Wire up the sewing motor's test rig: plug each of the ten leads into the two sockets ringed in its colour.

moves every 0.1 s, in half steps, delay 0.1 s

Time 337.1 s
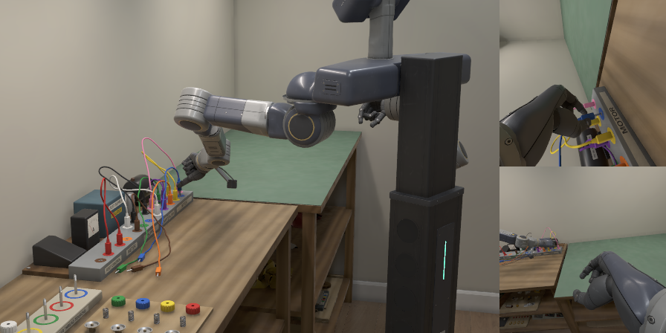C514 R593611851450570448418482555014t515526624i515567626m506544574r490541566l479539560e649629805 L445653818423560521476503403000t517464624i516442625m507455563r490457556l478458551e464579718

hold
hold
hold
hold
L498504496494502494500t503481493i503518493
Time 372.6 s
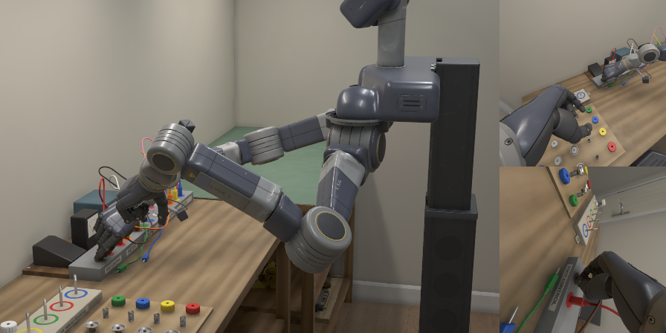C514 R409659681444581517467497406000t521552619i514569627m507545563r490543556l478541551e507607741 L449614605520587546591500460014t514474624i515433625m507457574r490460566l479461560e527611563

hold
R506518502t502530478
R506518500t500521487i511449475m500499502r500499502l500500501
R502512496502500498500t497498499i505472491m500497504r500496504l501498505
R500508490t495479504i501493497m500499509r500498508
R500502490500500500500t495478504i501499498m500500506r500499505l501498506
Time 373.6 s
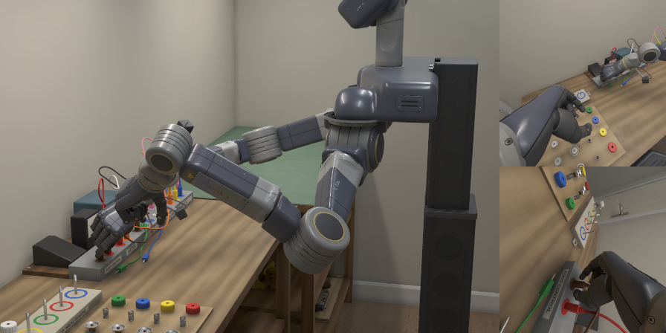C514 R410656678444581517467497406012t515526625i516564625m507543572r490540565l479539559e507606740 L449614605520587546591500460014t514474624i515433625m507457574r490460566l479461560e527611563

R530440494498506496500i499502500m499500502r500500501
R526444500494514486500r500500499
R520452508490524478500i500501500
R516460516484532474500
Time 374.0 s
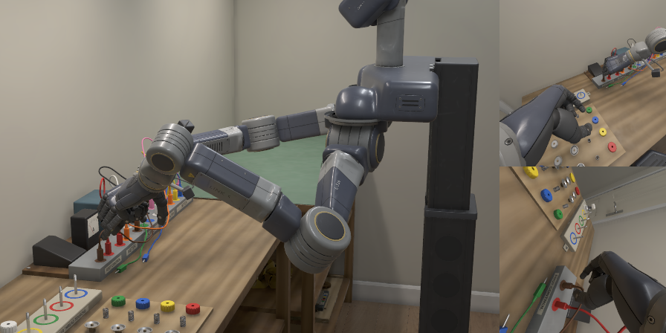C514 R415644677451585519460497409013t515527624i515567625m506543574r490540566l479539559e506599745 L449614605520587546591500460014t514474624i515433625m507457574r490460566l479461560e527610563

R514468524480536472500
R516478532478538470500e498480508
R518484536476538472500
R520492538474538474500
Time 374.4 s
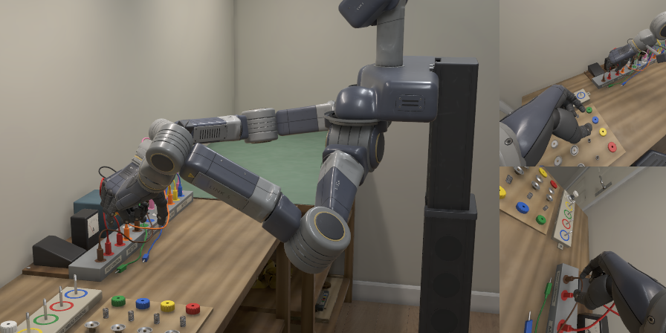C514 R419639683476596515435496424013t515527624i515567625m506543574r490540566l479539559e505594747 L449614605520587546591500460014t514474624i515433625m507457574r490460566l479461560e527610563

R522498542472538476500
R526504546470538478500
R526510546468538480500
R526516546468538484500
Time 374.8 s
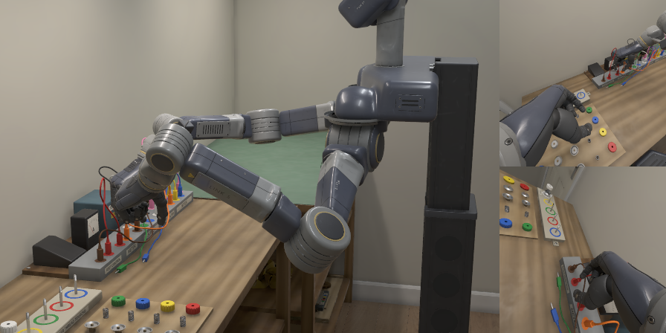C514 R424639690494600500417495444013t515527624i515567625m506543574r490540566l479539559e508596755 L449614605520587546591500460014t514474624i515433625m507457574r490460566l479461560e527610563

R526522544468538486500e534534552
R526528542466538488500e540540550
R524534538464538490500e546552544
R522542534464536494500e552562536
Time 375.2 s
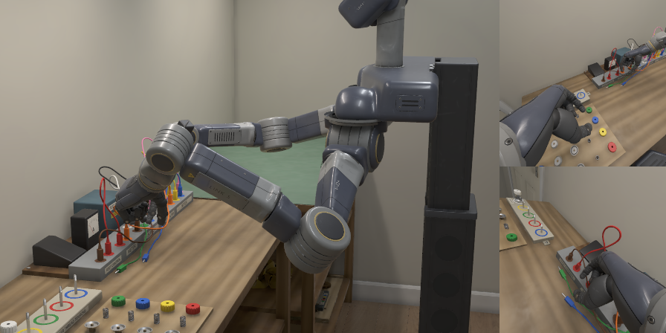C514 R430645700501596472403494476013t515527624i515567625m506543574r490540566l479539559e516605767 L449614605520587546591500460014t514474624i515433625m507457574r490460566l479461560e527611563

R520548530464536498500e554566526
R516552522468532500500e552564514
R512556514476524500500e542558500
R508550508486514500500e528540494
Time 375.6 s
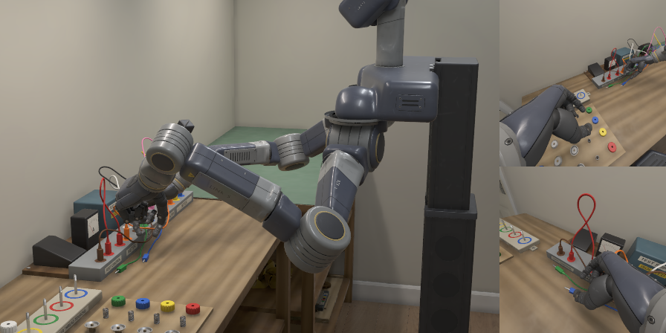C514 R433654704494587451400493501013t515527624i515567625m506543574r490540566l479539559e527619774 L449614605520587546591500460014t514474624i515433625m507457574r490460566l479461560e527610563

R504538504494506500500e514522494
R504522502
R502508502
R502500502
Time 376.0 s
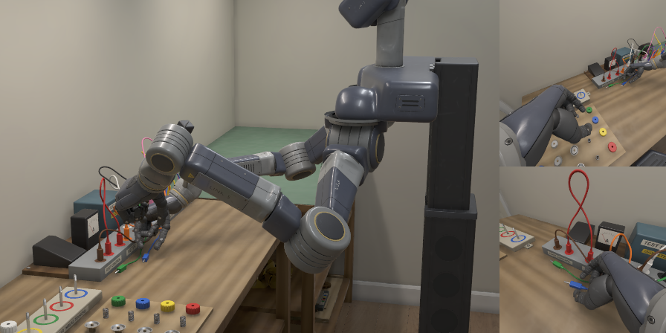C514 R433663705490583445401493508013t515527624i515567625m506543574r490540566l479539559e532625773 L449614605520587546591500460014t514474624i515433625m507457574r490460566l479461560e527611563

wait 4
R502500500t501502500i500498500
R500504498t501507498i501492498m500500498r500500498l500500499
R496512494498502502500t500502500i500498500m500501500r500500499l500500501
R494518492t501509498i501491498m500500498r500500498l500500499
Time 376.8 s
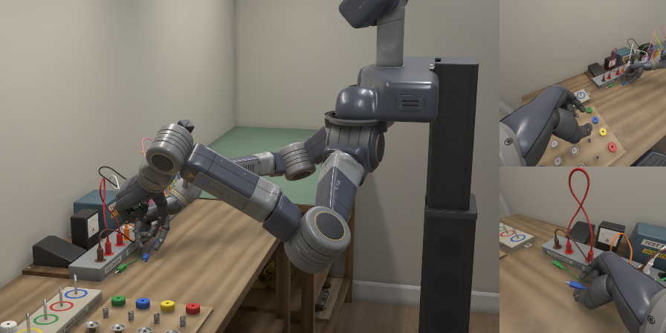C514 R433663705490583446401493508010t515529624i516564625m506543574r490540566l479539559e531625772 L449614605520587546591500460014t514474624i515433625m507457574r490460566l479461560e527611563

R496520494t499498501i499502501m500500501r500500501l500500501
R500520498t500504500i500495499l501500500
R502512500t501512496i502487495m500500498r500501498l501500498
R502506502t500498501i500503501m500500501r500500501l501500500
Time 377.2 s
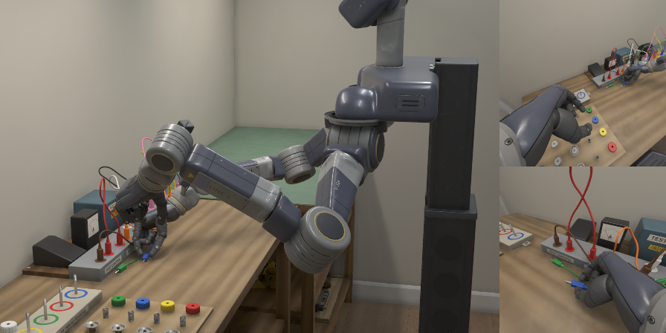C514 R432667703489583445401493508005t515533623i516561625m506543573r490540565l478539559e531627770 L449614605520587546591500460014t514474624i515433625m507457574r490460566l479461560e527611563

Rt499495502i499507502r500500501l500500501
R504502500t498493502i498508502
Rt498493502i499503501
Rt498502501i500495500
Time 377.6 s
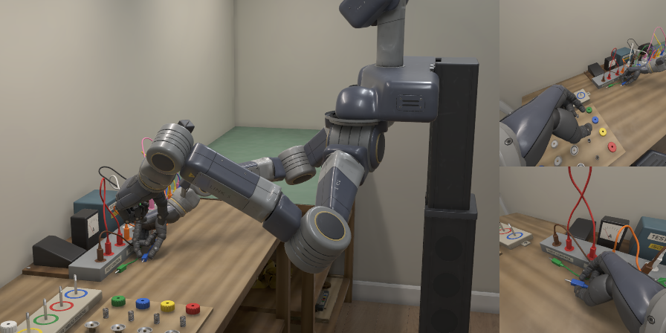C514 R431668703489583445401492509005t516534624i515564626m506543574r490540566l479539560e531627770 L449614605520587546591500460014t514474624i515433625m507457574r490460566l479461560e527611563

Rt499503501i501493500
Rt499504500i501493499
Ri501495500
Rt500511496i502487496m500500499r500500499l500500499
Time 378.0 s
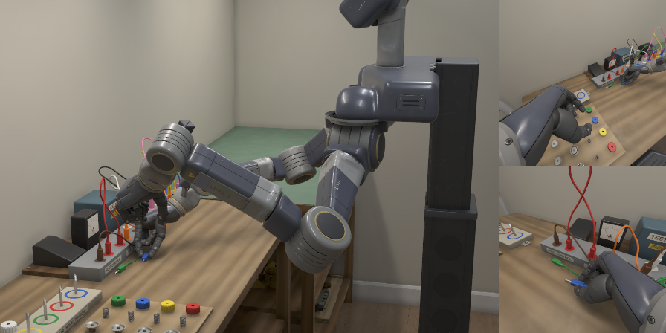C514 R432668703489583445401492509001t516535625i516560626m506543574r490540566l479539560e531627770 L449614605520587546591500460014t514474624i515433625m507457574r490460566l479461560e527611563

Rt501522491i504477490m500500497r500500497l500500497
Rt502531486i506469484l501500497
Rm500500497r500500497
Rm500500497r500500497l501501498
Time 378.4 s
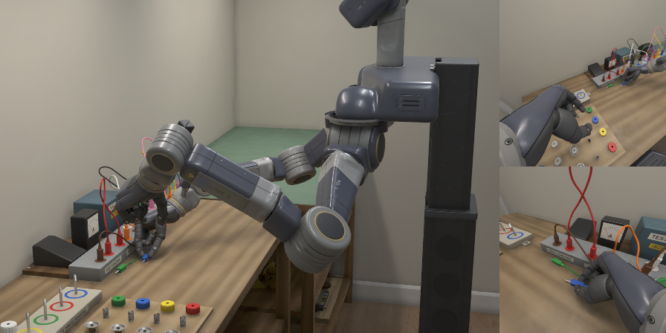C514 R432668703489583445401493508000t517536624i516557626m506543572r490540564l479539557e531627770 L449614605520587546591500460014t514474624i515433625m507457574r490460566l479461560e527611563

Rm500500497l500500498
Rm500500497r500500497l500500498
Rm500500497r500500497l500500498
hold
Rm500500497r500501497l500501498
